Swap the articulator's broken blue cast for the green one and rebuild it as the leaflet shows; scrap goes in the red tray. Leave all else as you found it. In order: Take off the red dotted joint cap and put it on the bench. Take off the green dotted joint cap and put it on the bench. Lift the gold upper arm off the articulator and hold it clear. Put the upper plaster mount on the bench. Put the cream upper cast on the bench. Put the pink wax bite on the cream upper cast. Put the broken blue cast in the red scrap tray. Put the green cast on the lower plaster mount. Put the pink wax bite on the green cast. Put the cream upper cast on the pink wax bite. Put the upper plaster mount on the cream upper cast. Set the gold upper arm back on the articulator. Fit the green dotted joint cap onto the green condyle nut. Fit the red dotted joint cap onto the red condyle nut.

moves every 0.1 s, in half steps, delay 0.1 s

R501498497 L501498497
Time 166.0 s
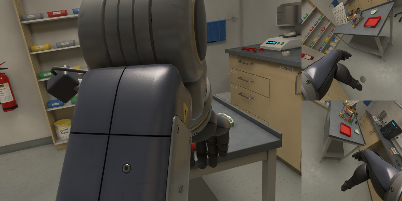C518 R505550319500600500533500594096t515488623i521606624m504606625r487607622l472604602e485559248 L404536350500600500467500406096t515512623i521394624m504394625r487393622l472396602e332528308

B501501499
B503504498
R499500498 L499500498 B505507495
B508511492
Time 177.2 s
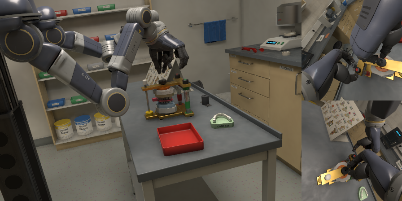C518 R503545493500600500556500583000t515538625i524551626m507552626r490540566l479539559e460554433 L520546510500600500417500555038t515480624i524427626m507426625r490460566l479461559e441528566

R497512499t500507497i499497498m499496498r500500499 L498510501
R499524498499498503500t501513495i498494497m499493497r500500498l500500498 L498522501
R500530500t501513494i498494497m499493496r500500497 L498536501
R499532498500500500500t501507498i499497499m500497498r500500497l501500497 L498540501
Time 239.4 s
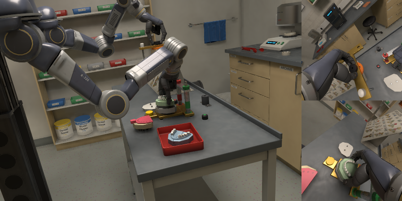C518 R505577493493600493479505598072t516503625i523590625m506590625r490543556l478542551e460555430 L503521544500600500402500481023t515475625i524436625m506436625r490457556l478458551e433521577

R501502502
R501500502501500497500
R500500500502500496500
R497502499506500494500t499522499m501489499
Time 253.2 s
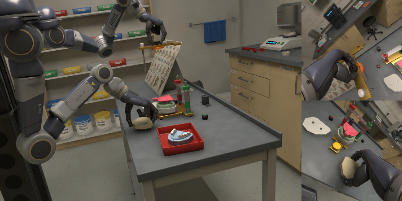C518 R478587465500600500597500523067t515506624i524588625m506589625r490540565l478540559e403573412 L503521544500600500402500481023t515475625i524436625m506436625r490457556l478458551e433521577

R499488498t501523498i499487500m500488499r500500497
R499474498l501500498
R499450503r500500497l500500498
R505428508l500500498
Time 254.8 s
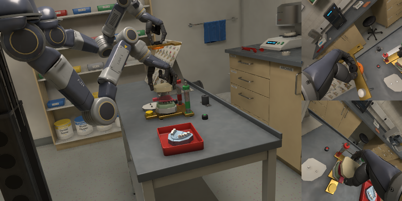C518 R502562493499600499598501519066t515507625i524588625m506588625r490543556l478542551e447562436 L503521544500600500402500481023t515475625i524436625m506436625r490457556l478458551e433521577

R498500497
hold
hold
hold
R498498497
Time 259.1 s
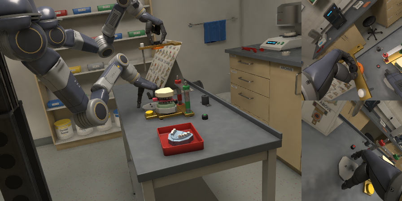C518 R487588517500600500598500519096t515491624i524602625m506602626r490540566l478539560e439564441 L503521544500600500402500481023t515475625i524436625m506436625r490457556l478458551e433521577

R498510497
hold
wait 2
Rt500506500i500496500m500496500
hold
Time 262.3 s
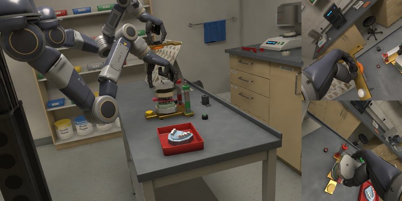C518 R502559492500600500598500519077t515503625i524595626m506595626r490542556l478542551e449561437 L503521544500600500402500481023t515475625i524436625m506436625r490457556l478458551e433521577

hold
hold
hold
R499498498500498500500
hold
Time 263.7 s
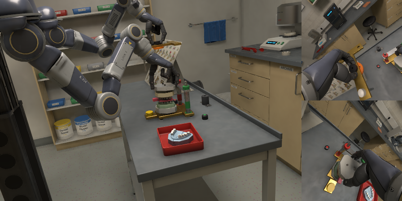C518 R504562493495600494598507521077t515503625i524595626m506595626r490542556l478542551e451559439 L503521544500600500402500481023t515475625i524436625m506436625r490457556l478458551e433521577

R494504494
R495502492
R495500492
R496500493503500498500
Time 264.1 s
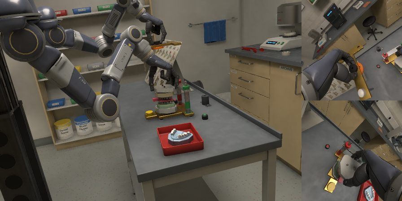C518 R503563493495600493597507521077t515503625i524595626m506595626r490542556l478542551e450560438 L503521544500600500402500481023t515475625i524436625m506436625r490457556l478458551e433521577

R496502493507500496500
R495502496507502493500
R496502498507502493500
R498502497
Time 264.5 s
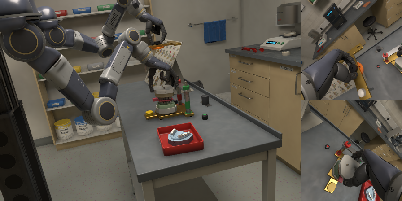C518 R503564492498600497598503521077t515503625i524595626m506595626r490542556l478542551e448562436 L503521544500600500402500481023t515475625i524436625m506436625r490457556l478458551e433521577

R499504498503500498500
hold
hold
Rt501514500i499492501m500493500r500501500
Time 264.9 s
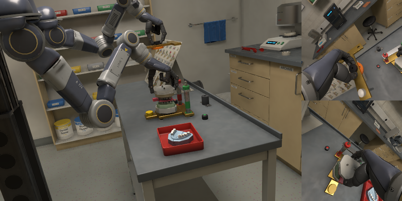C518 R503564492500600500598500521077t515502625i524595626m506595626r490543556l478542551e446563435 L503521544500600500402500481023t515475625i524436625m506436625r490457556l478458551e433521577

R498498497t500505500i500497500m500498500r500501500
R498496497t500499500i500501500m500501500r500499500
R498494497t500498500i500502500m500502500r500499500
R499486498t500497500i500504500m500503500
R499474498t500496500i500504500m500504500 L497496495
R501454494t500494500r500499502l501498504 L498500485
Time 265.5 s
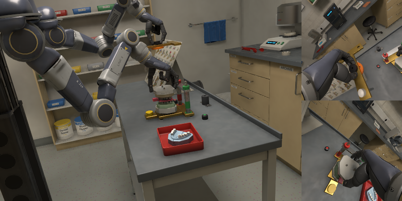C518 R503562492500600500598500521084t515499624i524598626m506597626r490542556l478542551e447563435 L503521544500600500402500481023t515475625i524436625m506436625r490457556l478458551e433521577

R510438489t500495500r500499506l500499503 L497508473
R528442480502490499500m500501500r500499505l501498506 L499518451
R547460470500480500500l500499503 L499526427
R562486460500474500500r500500502l500500503 L498532411e530510469
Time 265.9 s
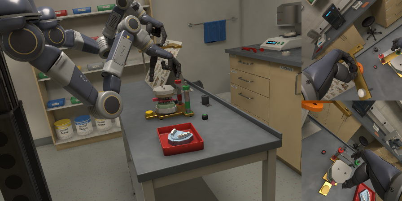C518 R507551490500600500597500526092t515493624i524600626m506600626r490541561l478540556e453558438 L503525536500600500402500481023t515475625i524436625m506436625r490457556l478458551e435523575

R573508454500468500500r500500502l500500502 L498534404e534508464
R576522452500466500500r500500502 L499536401e537510458
R574528453502466499500r500500502 L497536402e537514450
R566538458502466499500r500500502l501500501 L498536404e536510449
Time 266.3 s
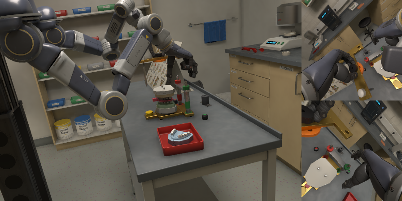C518 R524553480499600500588501548092t515493624i524600626m506600626r490540563l478540558e459556432 L503533515500600500402500481023t515475625i524436625m506436625r490457556l478458551e442525567

R556550465501468497500r500500502 L498538407e535508447
R547564470501478497500 L497540417e527512452
R539574475500488500500r500500501l500499501 L498540433t502480495i497510497m501508497e518514458
R524576485 L497532462e507514477
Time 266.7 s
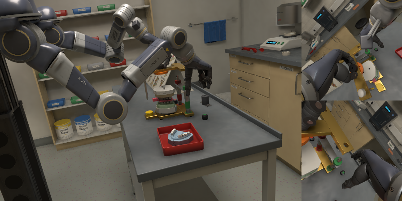C518 R536566473500600500576500565092t515493624i524600626m506600626r490540565l479540559e460556426 L503542496500600500402500481023t515475625i524436625m506436625r490457556l478458551e449528556

R511570491 L496522486e497512492
R502550496 L497510499e497506499
R500526500
R497512499 L498500501
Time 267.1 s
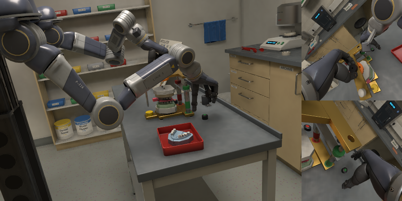C518 R539579471499600500575501566092t515493624i524600626m506600626r490540566l478539560e457559424 L503547493500600500402500481024t515474625i523436625m507436625r490457556l478458551e450530552

R497504499
hold
hold
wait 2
L497496499500498500500
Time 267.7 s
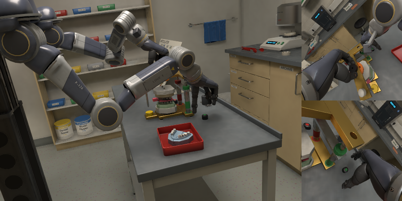C518 R539581471500600500575500566092t515493624i524600626m506600626r490540566l478539560e456559424 L503548493500600500402500481024t515474625i523436625m507436625r490457556l478458551e449530553

hold
L497496499500500500500
hold
hold
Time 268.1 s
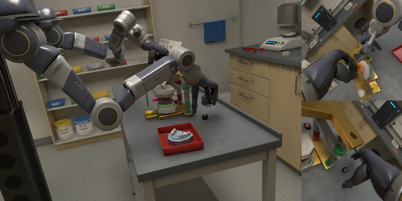C518 R539581471500600500575500566092t515493624i524600626m506600626r490540566l478539560e456559424 L503547493500600500402500480024t515474625i523436625m507436625r490457556l478458551e450530552

hold
R498498501 L496498500
L497496502
R497498502 L497496502
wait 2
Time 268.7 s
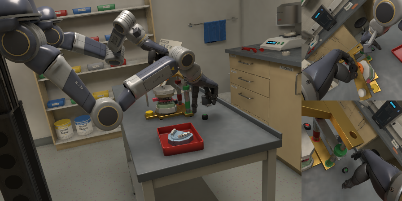C518 R539581471500600500575500566092t515493624i524600626m506600626r490540566l478539560e456559424 L503547493500600500402500480024t515474625i523436625m507436625r490457556l478458551e449530553

hold
Rt500508500i500492500m500493500 L500506500
Rt500512500i500488500m500489500 L501514502
Rt500511500i500490500m500489500 L499514503499502498500
Rt500510500i500490500m500489500 L498512501
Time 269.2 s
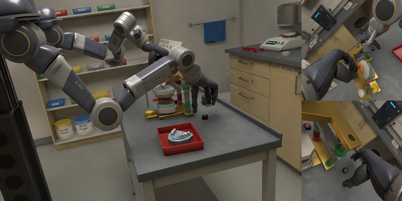C518 R539581471500600500575500566077t515500625i524592626m506594626r490540566l478539560e456559424 L503549493500600500402500481024t515474625i523436625m507436625r490457556l478458551e449532553

Rt500511500i500489500m500488500 L497514499500500500500
Rt500510500i500490500m500488500 L497514499
Rt500509500i500491500m500494500 L498512501i499510497
Rt500503500m500494500 L498512501
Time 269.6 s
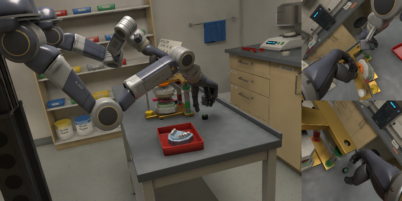C518 R539581471500600500575500566051t515513625i524579626m506579626r490540566l478539560e456559424 L503553493500600500402500481024t515474625i523436625m507436625r490457556l478458551e447534553

Rt500502500 L497512499
Rt500499500i500498500m500499500 L497510499
Rt500505499i500497499m500497499l500501499 L497506499
Rt500503500i500500499m500500499l500501500 L497506499
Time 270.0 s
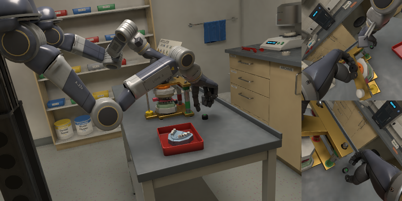C518 R539581471500600500575500566041t515517625i524574626m506574626r490540566l478539560e456559424 L504556493500600500402500481024t515474625i524436625m507436625r490457556l478458551e446536554

Ri500501500
R499500498m500501500
R500510500
R500520500
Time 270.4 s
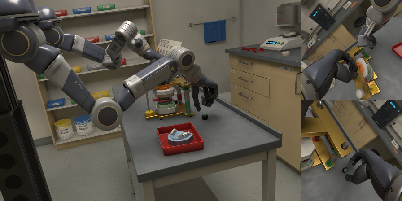C518 R539581471500600500575500566038t515520625i524574625m506574625r490540566l478540560e456559424 L503556493500600500402500481024t515474625i524436625m507436625r490457556l478458551e445536554

R498532501
R500540500
R497536499
R497522499502500499500
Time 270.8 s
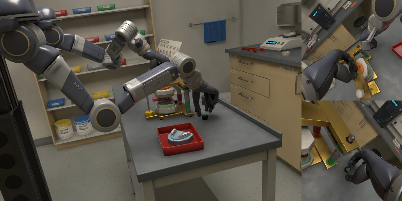C518 R539587471500600500575501566038t515520625i524574626m506574625r490540566l478540560e454560424 L504556493500600500402500481024t515474625i524436625m507436625r490457556l478458551e446536554

R497510499
R499502498
hold
hold
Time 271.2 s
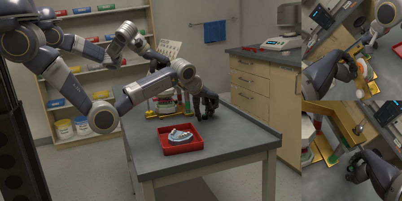C518 R539591471500600500575500566038t515520625i524574626m506574625r490540566l478540560e453561423 L504556493500600500402500481024t515474625i524436625m507436625r490457556l478458551e446536554

Rt500506500i500495500m500496500 Lt501485496i499507498m499507497
Lt500495499i500502499m500502499
Rt500506500i500494500m500495500 L497500499t500501500i500499500m500499500
Rt500505500i500494500m500495500 L497498499t500502500i500498500m500498500
Rt500505500i500494500m500495500 L497488499t500503500i500497500m500497500
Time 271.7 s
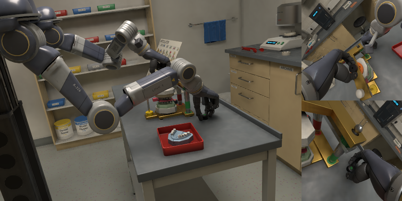C518 R539591471500600500575500566028t515526625i524569626m506570625r490540566l478540560e453561423 L504556493500600500402500481026t515475625i524435625m507435625r490457556l478458551e446536554

Rt500505500i500494500m500495500 L497476502500502500500t500504500i500496500m500496500
Rt500505500i500494500m500495500 L489468516500508500500t500507500i500491500m500491500r500502504l501502504e497484521
Rt500501499i500499499m500495500 L482468540500514500500t500505500l500501503e479488542
Rt500505498i499497499m500499499 L486478568500524500500r500502507l501502506e455500559
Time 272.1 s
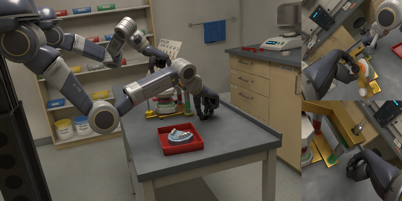C518 R540591471500600501575500566018t515530625i524562626m506564625r490540566l478540560e453561423 L503552495500600500401500484036t515480625i524429626m507429625r490457557l478459551e446534555

R497498502t501511497i499495499m500498499r500500498l501500498 L499490588500530500500r500500504l500501503e437508566
R498488501t501515496i499493498m500496498r500500497 L523498592500528500500t500499500r500500504l500500503e443506555
R498474501t501511497i499494498r500500497l501500497 L545506585500524500500l500500502e460500537
R499452498r500500497 L551530572500520500500r500500502e469508522
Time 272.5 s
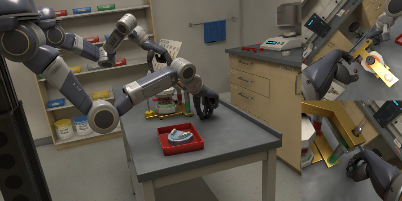C518 R539590471500600500575500566016t515532624i524562626m506564625r490540564l479540558e453561423 L504549512500600500400500503044t515483625i524424625m507424625r490459563l478460557e435534568

R497430499m500495498r500500497l501500498 L545556557502518499500r500500502e470520509
R494412502t501511497i499493498r500500497l500500498 L531580537l501500501e470534498
R490402504r500500497l500500498 L517592523r500501501e470540490
R485400507l500500498 L507592512l501500501e473540487
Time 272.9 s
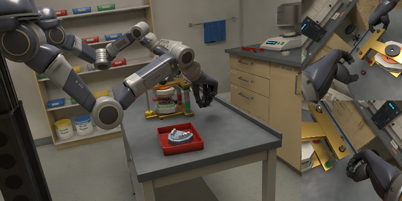C518 R539576472500600500575499566015t515532624i524562626m506563625r490540561l479540555e457558424 L514561525500600500401500516043t515482625i524424625m507424625r490459565l478460558e428538571

R480402513t502513497i498493498m500494498r500501497l500501498 L503580505
R469410522l500501498 L500556500
R459422528t502513496l500501498 L497532499
R450452537r500501499 L497514499
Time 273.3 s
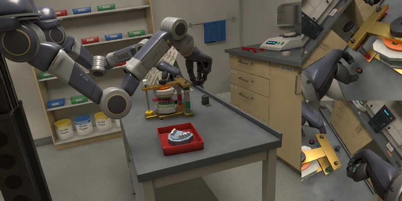C518 R535554475500600501575499566015t515532625i524562626m506563625r490541558l479541553e464552427 L515578527500600500401500516043t515482625i524424625m507424625r490460566l479461559e423546568

R448482538 L497504499
R462504526
R483514511t501513496i499492497m500493497r499501499l500501499
R496512500
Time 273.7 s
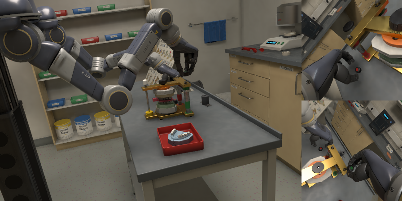C518 R525549483500600500575500566015t515532624i524562626m506563625r490542557l478541552e463552431 L515580527500600500401500516043t515482625i524424625m507424625r490460566l479461559e422547568

R499506498
L499500498
R497500499
hold
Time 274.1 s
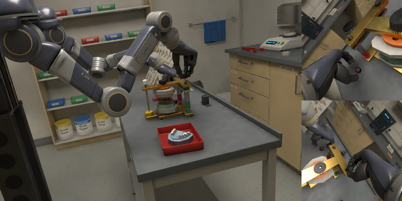C518 R525551483500600500575500566015t515532624i524561625m507563625r490542556l478542551e462553431 L515581527500600500401500515043t515482625i524424625m507424625r490460566l479461559e422547568

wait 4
R498500497 L498498497
hold
R498498497
hold
hold
R500506500
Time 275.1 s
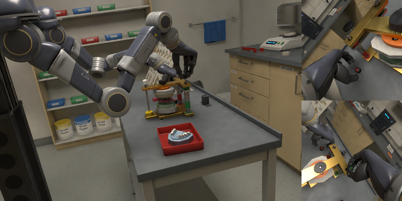C518 R525551483500600500575500566015t515532624i524561625m507563625r490542556l478542551e462553431 L515581527500600500401500515043t515482625i524424625m507424625r490460566l479461559e422547567

R501514502
R500516500
R499516498
R499514498
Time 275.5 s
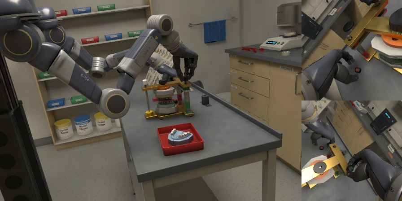C518 R525554483500600500575500566015t515532624i524561625m507563625r490542556l478542551e461554430 L515581527500600500401500515043t515482625i524424625m507424625r490460566l479461559e422547567

R499512498
hold
hold
hold
